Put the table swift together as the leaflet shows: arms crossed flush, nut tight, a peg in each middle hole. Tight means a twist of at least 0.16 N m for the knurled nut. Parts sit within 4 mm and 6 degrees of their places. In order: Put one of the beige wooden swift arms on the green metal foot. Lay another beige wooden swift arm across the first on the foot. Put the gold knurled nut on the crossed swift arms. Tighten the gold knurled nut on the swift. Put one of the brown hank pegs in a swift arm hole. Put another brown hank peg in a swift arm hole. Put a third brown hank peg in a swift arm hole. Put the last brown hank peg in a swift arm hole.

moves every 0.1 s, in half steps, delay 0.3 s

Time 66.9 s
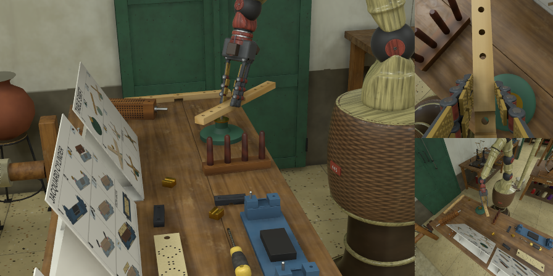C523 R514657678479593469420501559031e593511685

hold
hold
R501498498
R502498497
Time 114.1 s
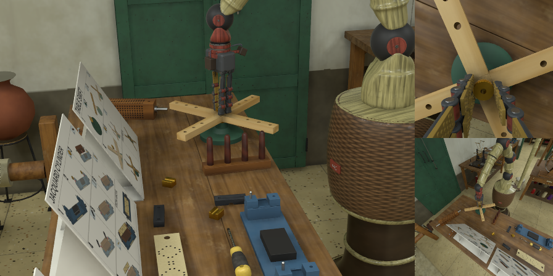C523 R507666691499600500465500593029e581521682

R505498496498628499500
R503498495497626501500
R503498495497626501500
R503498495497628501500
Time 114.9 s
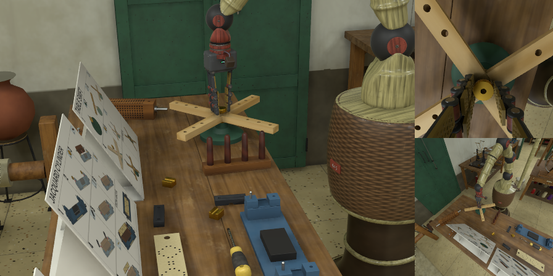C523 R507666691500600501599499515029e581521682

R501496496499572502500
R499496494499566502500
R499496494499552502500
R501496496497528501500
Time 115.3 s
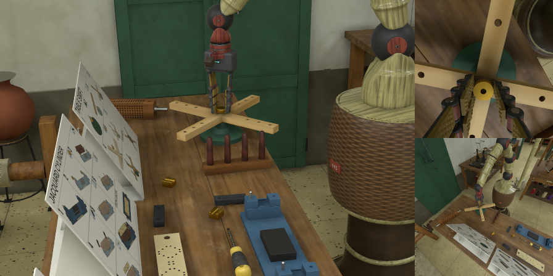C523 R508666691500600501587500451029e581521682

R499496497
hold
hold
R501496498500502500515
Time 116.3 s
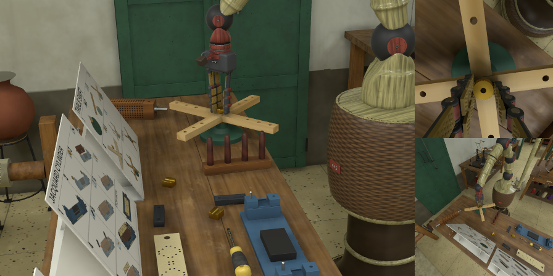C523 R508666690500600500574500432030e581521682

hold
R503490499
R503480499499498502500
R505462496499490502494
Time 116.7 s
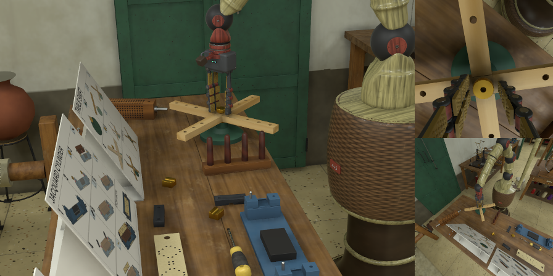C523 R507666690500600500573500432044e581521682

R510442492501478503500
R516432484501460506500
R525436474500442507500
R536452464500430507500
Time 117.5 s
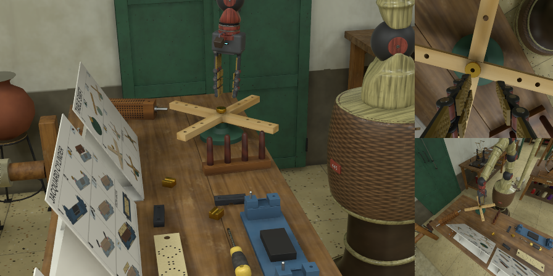C523 R514649683494600499597506478038e599512679

R553494444505422511500
R552496441505422511500
R553498440507422512500
R553500437507424512500
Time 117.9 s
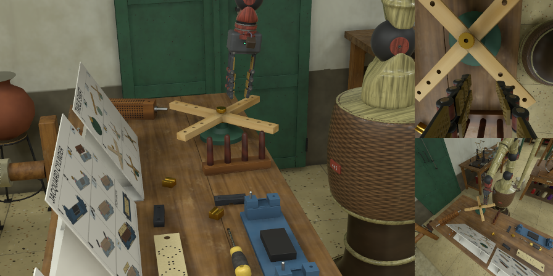C523 R523648672488599497594513533038e610509676

R553502437509424511500
R550504437511424512500
R550506437511422512500
R546512437511422512500
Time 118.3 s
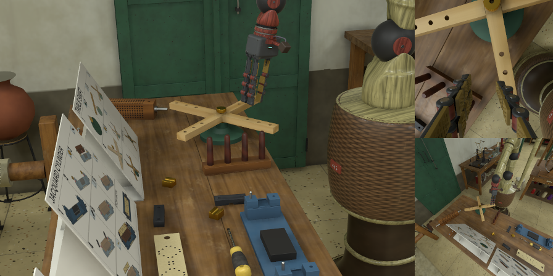C523 R533648659482598495562515577038e621508675

R540518438513424513500
R528530442514428515500
R515544450513432513500
R504548462510444510500
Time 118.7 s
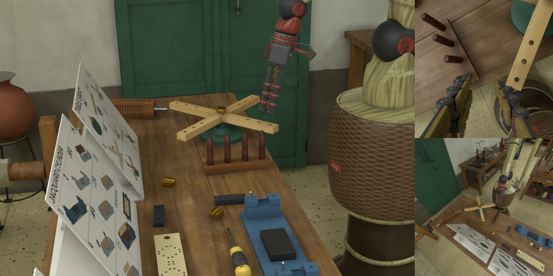C523 R542651646476597493512510599038e627508675

R497540476507462507500
R493522488504478505500
R499510497
hold
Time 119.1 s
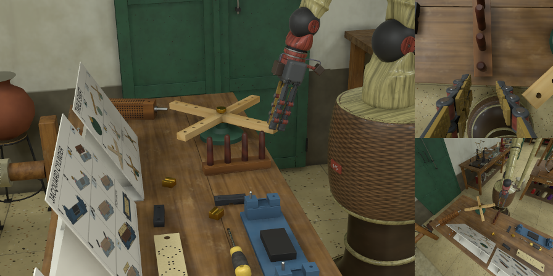C523 R543660637472596491472501596038e621511671

hold
hold
hold
hold
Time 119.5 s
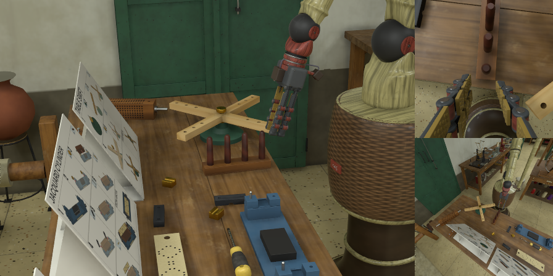C523 R543661637472596491469500595038e619511670

R499496504
R498496506
hold
R501498503
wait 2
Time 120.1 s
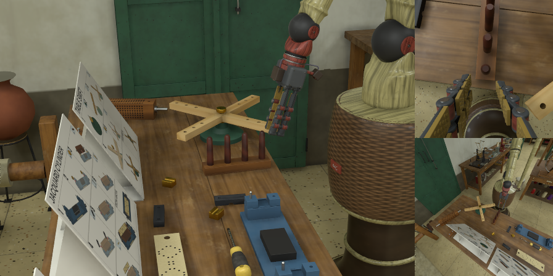C523 R543661637472596491469500595038e619511670

R494504501e498514499
R486512500
R475528498
R467534495499500502500
R470542494
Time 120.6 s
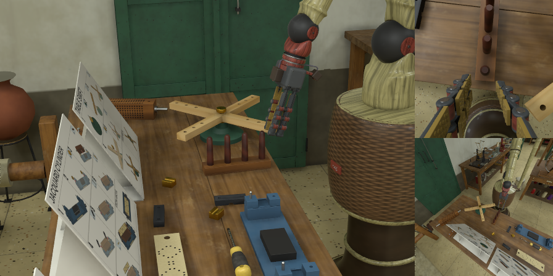C523 R541663637472596491469500595038e618513670

R475536495
R483524496
R491514499
hold
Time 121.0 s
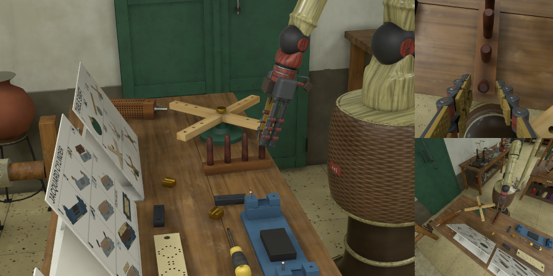C523 R535671635472595490469500595038e607517665

hold
hold
hold
R501498503500500500470
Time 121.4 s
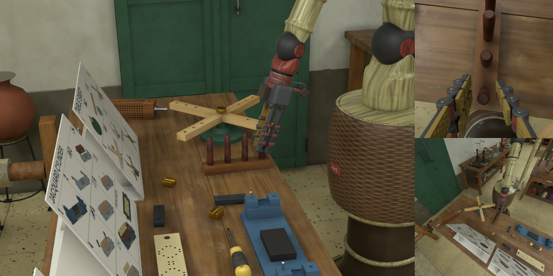C523 R534673635472595490469500595038e605518664

hold
hold
hold
hold
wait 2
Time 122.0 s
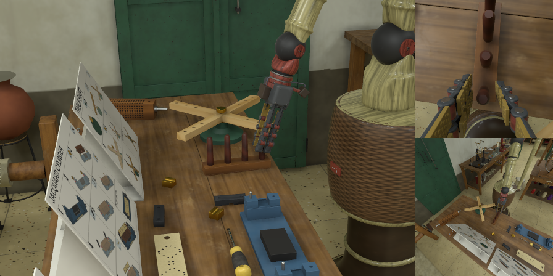C523 R533673635472595490469500595030e605518664

hold
hold
hold
R502496501
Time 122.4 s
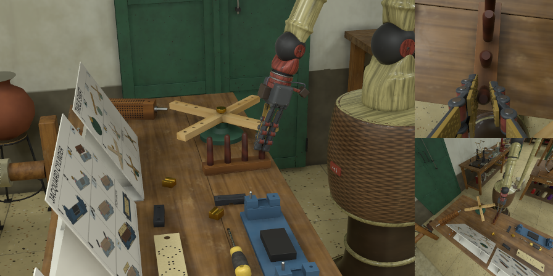C523 R534673635472595490469500595017e605518664

R502488501
R502476501
R499456504
R497436508
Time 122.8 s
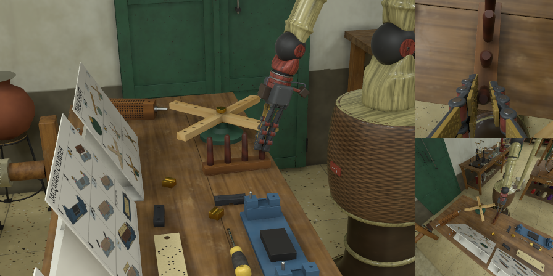C523 R534673635472595490469500595016e605518664

R491418520
R481412535500502500500
R466422557
R454438575500504500500
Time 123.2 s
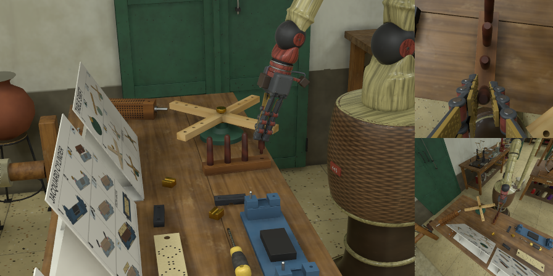C523 R533661636471595490469500595016e614513668

R444460590
R438478598503504499500
R436490601503506499500
R434496600502506501500
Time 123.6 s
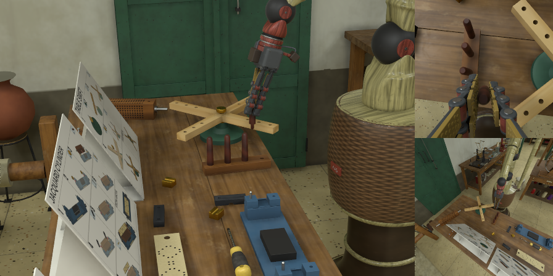C523 R525649650471595490470501595016e619511673

R434496600
R432494599502504501500
R429490597502506501500
R427488596
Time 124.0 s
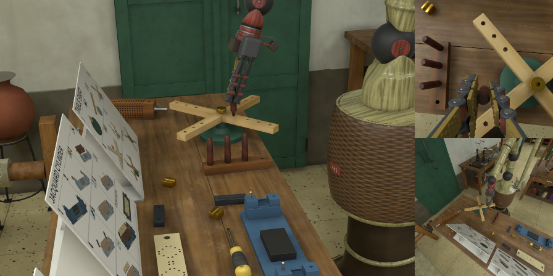C523 R512647669472595490473502596016e611512677

R427486593502506501500
R427486593
R426490590503506502500
R426498587
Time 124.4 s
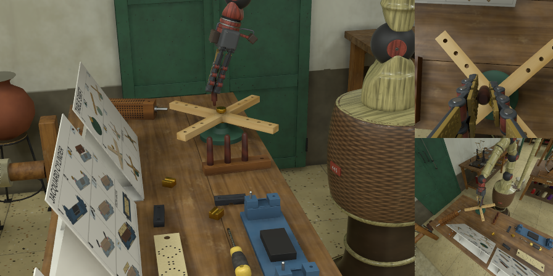C523 R498646688472595491476502597016e600515682

R436514575502504501500
R447528563
R467534541
R484528520502502501500
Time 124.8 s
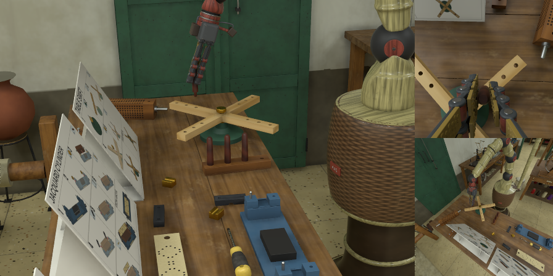C523 R483646706471595492478502598016e587520689

R498514503
hold
hold
hold
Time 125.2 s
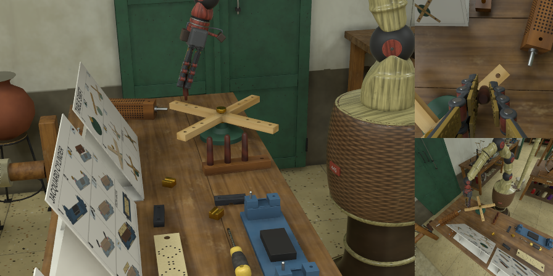C523 R478652712471596493479501598016e581524692

hold
hold
hold
R505496496
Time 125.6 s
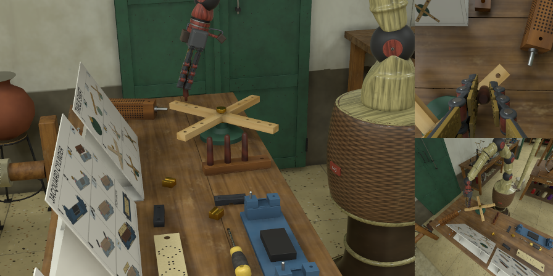C523 R478652712471595493480501598016e581524692

hold
hold
hold
R503500499
R501504498502500501500
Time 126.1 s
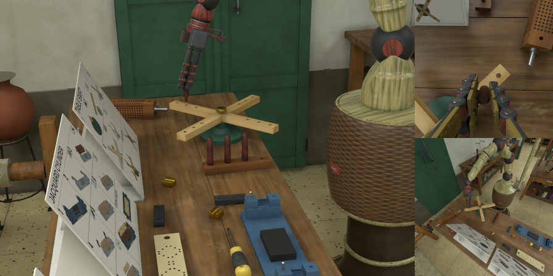C523 R479652712471595493480501598016e581524692

R502510497
R502514497
R503514499
R503514499
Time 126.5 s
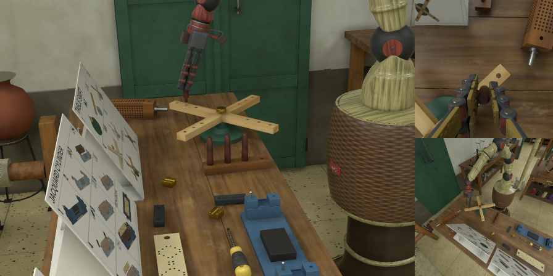C523 R478653711471595494480500598016e580524692

R503514499
R503516499
R503512499
R503508499
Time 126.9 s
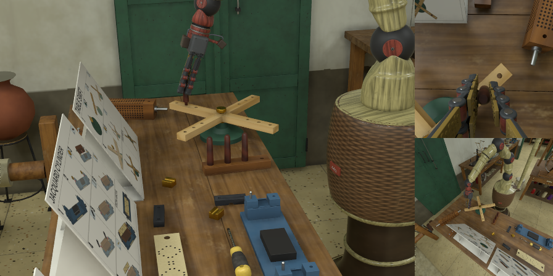C523 R479657711471595494480500598016e579526693

hold
hold
hold
R501496498500500500518
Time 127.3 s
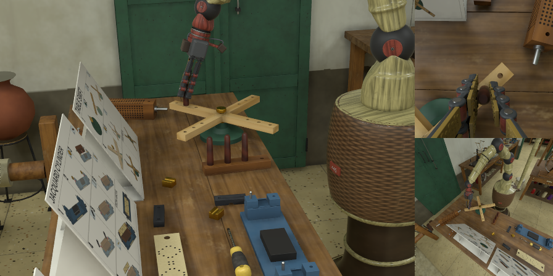C523 R479660712471595494480500598016e578527693

hold
hold
hold
hold
hold
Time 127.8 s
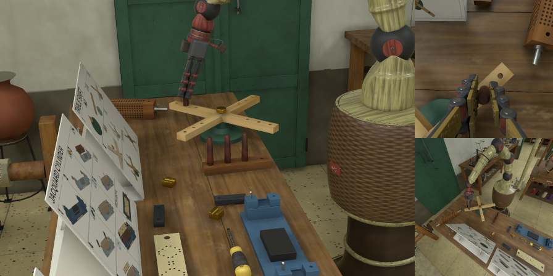C523 R478660711471595494480500598016e578527693

hold
hold
R506490499
R508480498
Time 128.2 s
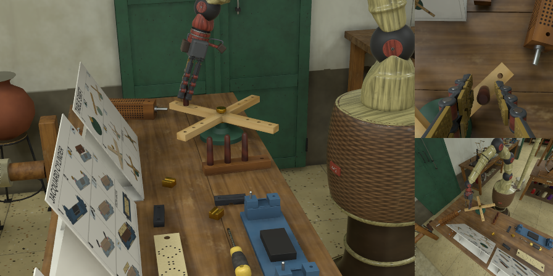C523 R478660711471595494480500598034e578527693

R513462502
R518442502
R526424501499500502504
R536416493
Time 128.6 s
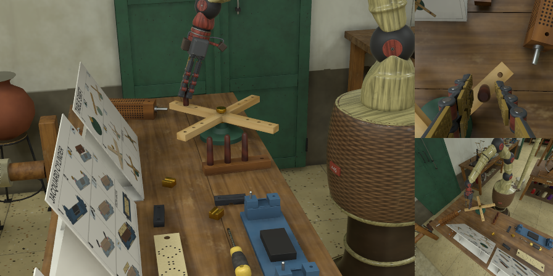C523 R480657712471595494480500598034e580525692

R549422478500498500500
R563438458
R574462437501498498500
R577486422500496500500
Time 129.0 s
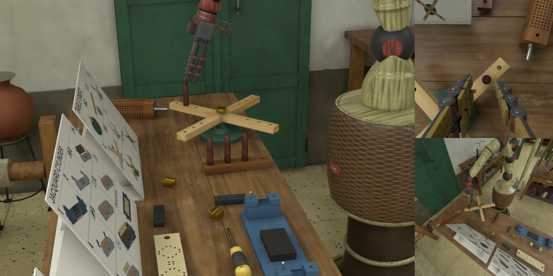C523 R486641710470595493479500598034e592518689

R575506411
R574516405498496499500
R569520402499496497500
R567520403498496499500
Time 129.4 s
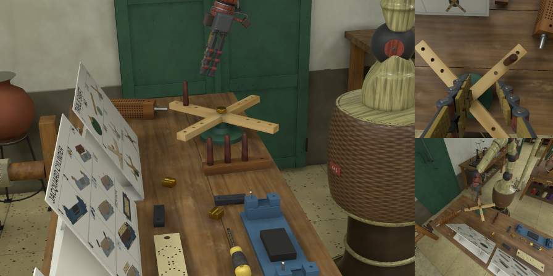C523 R500638695469595493477500597038e607513682

R565522401498496499500
R565524401498494499500
R563524400498494499500
R560524401
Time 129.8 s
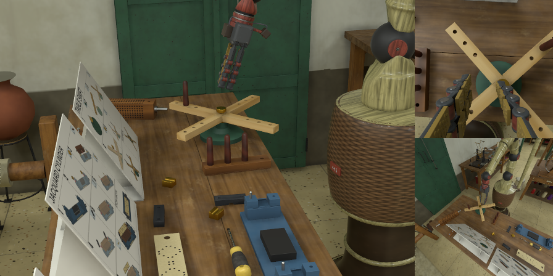C523 R513642675470595493475499597038e616511677

R559526400497496501500
R556532400497494498500
R545540405497494498500
R527548414
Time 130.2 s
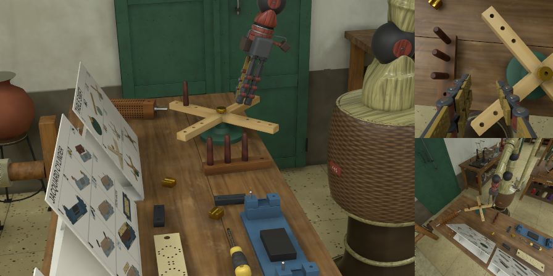C523 R525648655470595492472499596038e622511675

R513548434497496501500
R501540460
R496522481
R497510493
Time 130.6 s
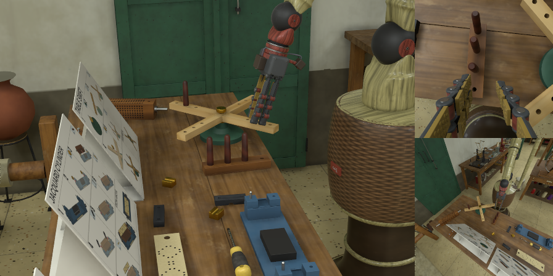C523 R531657637471595491470499595039e616513670

hold
hold
hold
hold
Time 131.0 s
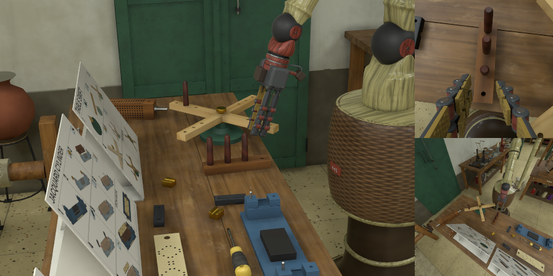C523 R530660634470595490469500595038e613514668

hold
R498498506
hold
hold
hold
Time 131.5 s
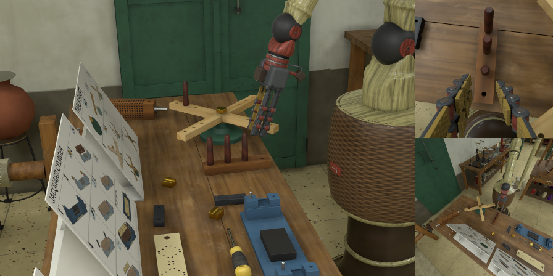C523 R530660635470595490469500595038e613514668

R496504502
R488514499
R479530495501500498500
R470540491
R470544491
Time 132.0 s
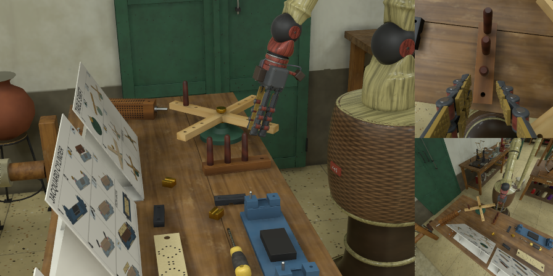C523 R529661635470595490469500595038e610515667

R473538494
R482524498
R491512499
R497504501
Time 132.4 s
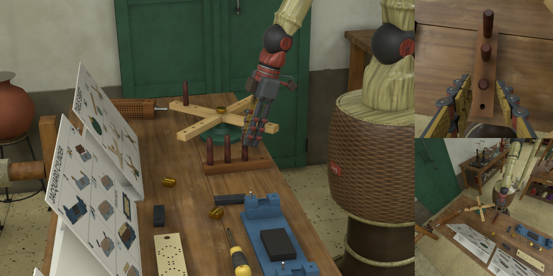C523 R523670633472595491469500595038e600519663

hold
hold
hold
R501496503500500500469
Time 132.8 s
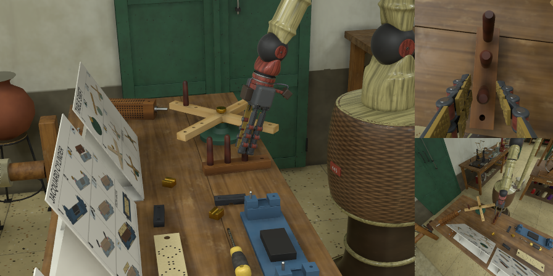C523 R521673632471595490469500595038e597521662

hold
hold
hold
hold
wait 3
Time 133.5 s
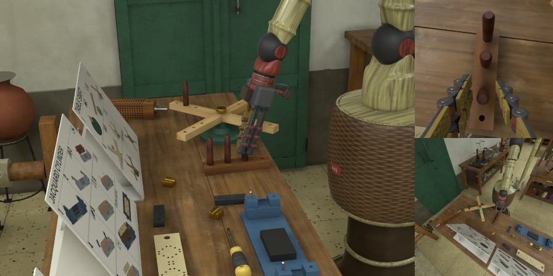C523 R521673632471595491469500595031e597521662

hold
hold
hold
hold
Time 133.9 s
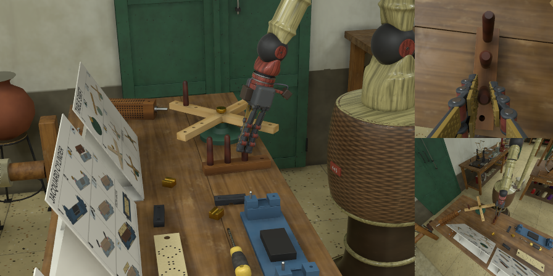C523 R521673632471595491469500595017e597521662

R502492501
R502484501
R502466504
R502446508500502500500
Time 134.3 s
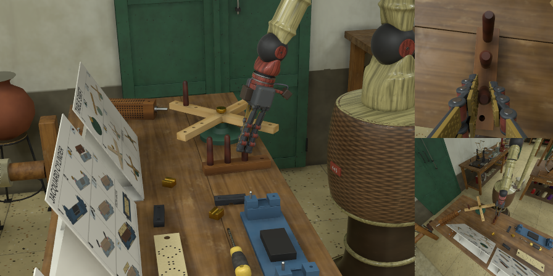C523 R521673632471595491469500595016e597521662

R503426521
R503412538500504500500
R505414564500506500500
R505426585500508500500
